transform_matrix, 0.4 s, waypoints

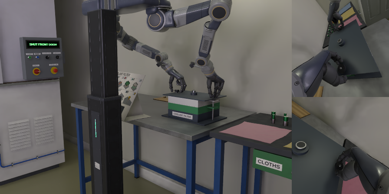R 403 -323 1017, 0 0 -100, 100 -9 0, 23, tips 15 27 124, 24 65 125, 6 65 125, -10 43 56, -22 42 51. L 399 -52 1016, -1 0 -100, -36 93 0, 46, tips 15 -16 124, 24 -77 125, 6 -77 125, -10 -40 66, -22 -39 59. Base. Camera -881 -1180 1270, 66 73 -17, 74 -67 -1
right matrix: 0.092 0.996 -0.003 0.403 0.996 -0.092 0.002 -0.323 0.002 -0.003 -1.000 1.017; gripper: 0.023; thumb: 0.015 0.027 0.124; index: 0.024 0.065 0.125; middle: 0.006 0.065 0.125; ring: -0.010 0.043 0.056; little: -0.022 0.042 0.051
left matrix: -0.935 -0.356 -0.005 0.399 -0.356 0.935 0.000 -0.052 0.005 0.002 -1.000 1.016; gripper: 0.046; thumb: 0.015 -0.016 0.124; index: 0.024 -0.077 0.125; middle: 0.006 -0.077 0.125; ring: -0.010 -0.040 0.066; little: -0.022 -0.039 0.059
base: 0.000 0.000 0.000

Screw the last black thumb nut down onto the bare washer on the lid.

right matrix: 0.199 0.980 0.005 0.404 0.980 -0.199 0.000 -0.322 0.001 0.005 -1.000 1.017; gripper: 0.008; thumb: 0.019 0.052 0.116; index: 0.022 0.056 0.122; middle: 0.006 0.055 0.122; little: -0.021 0.042 0.051
left index: 0.024 -0.078 0.125; middle: 0.007 -0.077 0.125; little: -0.021 -0.039 0.059
